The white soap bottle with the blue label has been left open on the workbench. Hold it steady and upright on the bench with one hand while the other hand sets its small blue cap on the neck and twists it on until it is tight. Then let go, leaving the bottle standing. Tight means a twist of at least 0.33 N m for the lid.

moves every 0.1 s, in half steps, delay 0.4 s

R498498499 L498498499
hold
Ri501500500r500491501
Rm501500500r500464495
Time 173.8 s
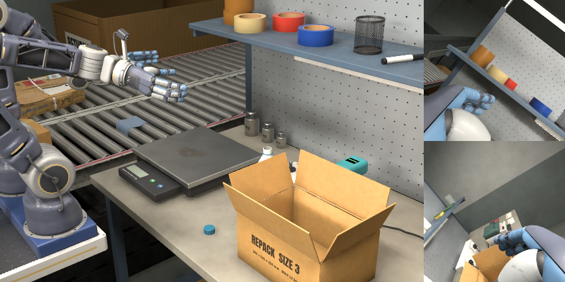C524 R475599549592520533531516406080t513490603i518589604m503590605r489590602e356572517 L446610640594496466466509406081t513510603i518411604m503411605r489410602e349562595

Ri502500500m502500500r502446473
Rr502455456
Rr502479460
Rr501496477
hold
Rt500501500i500499500m500499500r500500497
R504506508499494502500t500512501i500485501m500488500 L508506496501500503500
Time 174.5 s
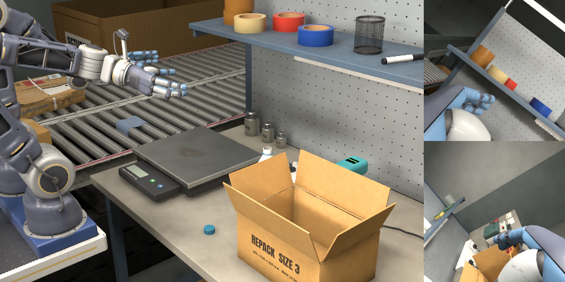C524 R475599549592520533530516406080t513490603i519589604m505590605r491537579e356572517 L446610640594496466466509406081t513510603i518411604m503411605r489410602e349562595

R515516524497486505500 L525514491504500508500
R529528546494478508500t500513501m500488500 L549526484507500514500
R542538564492470512500t500505500m500495500 L567536479508500520500
R552546578490462515500m500499500 L579544475511500524500
R556552585489458517500t500511500i500494500m500495500r500500499 L588548472511500527500
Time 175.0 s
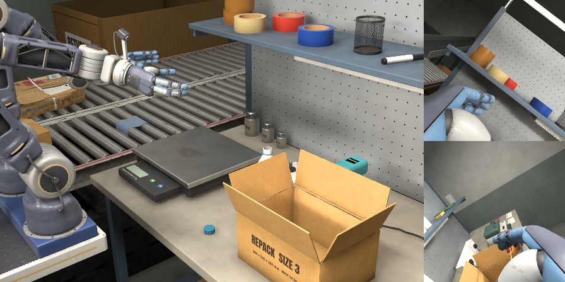C524 R475600550592521535532515406080t513492604i520585605m505587605r492534556e356572517 L447611640594497466466509406081t513510603i518411604m503411605r489410602e349562595

R553564583485456519500t500503500i500499500m500499500r501500500 L590552473513500528500
R547576577481456518500t500511500i500495500m500494500r500500499 L589556475511502527500
R537588563473458518500t500496500i500503500m501500500r500500501 L586560483511504524500
R527600549468460519500m500501500 L583566490509504523500
R516608537463464519500m500502500 L579572497508506520500
